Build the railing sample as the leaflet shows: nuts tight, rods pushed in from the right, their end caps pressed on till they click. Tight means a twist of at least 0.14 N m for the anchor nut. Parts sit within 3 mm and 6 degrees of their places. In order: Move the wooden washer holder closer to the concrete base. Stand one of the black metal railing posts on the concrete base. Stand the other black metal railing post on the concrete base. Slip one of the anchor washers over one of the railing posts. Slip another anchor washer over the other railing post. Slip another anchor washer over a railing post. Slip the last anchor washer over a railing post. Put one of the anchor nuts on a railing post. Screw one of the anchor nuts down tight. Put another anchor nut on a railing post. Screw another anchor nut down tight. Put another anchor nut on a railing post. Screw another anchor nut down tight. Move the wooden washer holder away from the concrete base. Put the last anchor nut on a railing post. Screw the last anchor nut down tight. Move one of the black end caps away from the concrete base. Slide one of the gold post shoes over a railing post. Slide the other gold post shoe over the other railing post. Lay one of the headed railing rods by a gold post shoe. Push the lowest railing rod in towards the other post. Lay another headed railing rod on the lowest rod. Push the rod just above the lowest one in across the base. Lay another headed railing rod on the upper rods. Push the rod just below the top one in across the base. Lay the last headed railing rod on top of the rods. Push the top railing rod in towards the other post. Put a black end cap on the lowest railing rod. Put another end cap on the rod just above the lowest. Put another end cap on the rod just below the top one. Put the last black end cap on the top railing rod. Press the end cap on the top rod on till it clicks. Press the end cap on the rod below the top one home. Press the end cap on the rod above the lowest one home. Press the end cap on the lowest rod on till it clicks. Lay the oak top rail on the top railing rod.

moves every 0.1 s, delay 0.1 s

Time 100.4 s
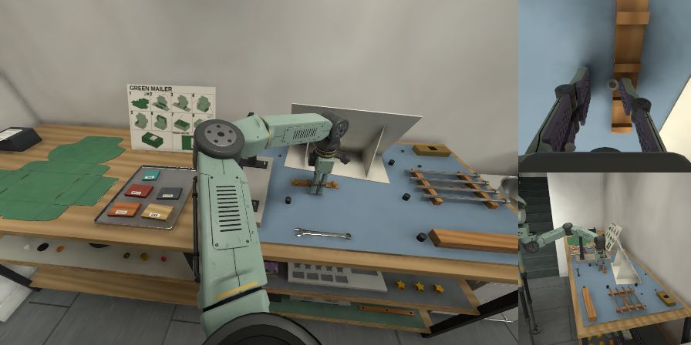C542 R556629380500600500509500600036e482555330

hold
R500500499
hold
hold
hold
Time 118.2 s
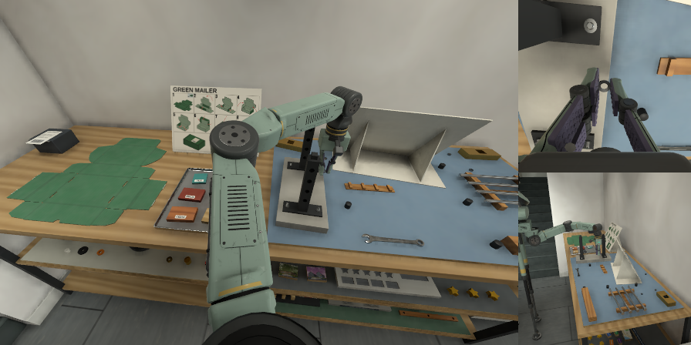C542 R563613386500600500600500490013e490556332

hold
hold
hold
hold
R494499497
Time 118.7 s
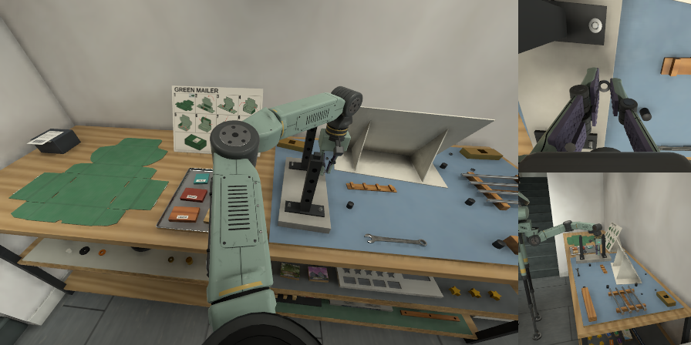C542 R563613386500600500600500490013e490557332

R487498493500501499500
R475496488500501498500
R464494486499502497500
R457494494499502497500
R456496506499502497500
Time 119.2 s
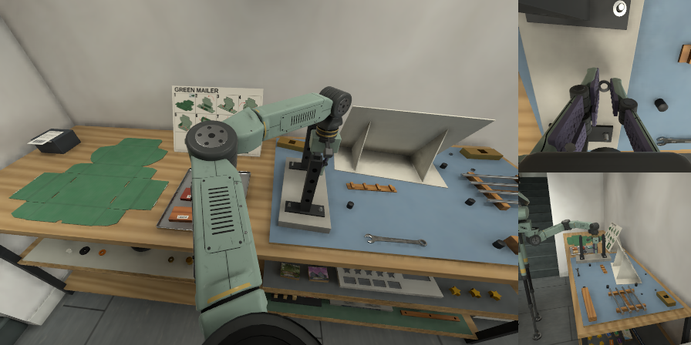C542 R553612381503600500599497488013e477555329

R461500521499502497500
R467503533499502497500
R480507541499502497500
R494509542499502498500
R504510537500501498500
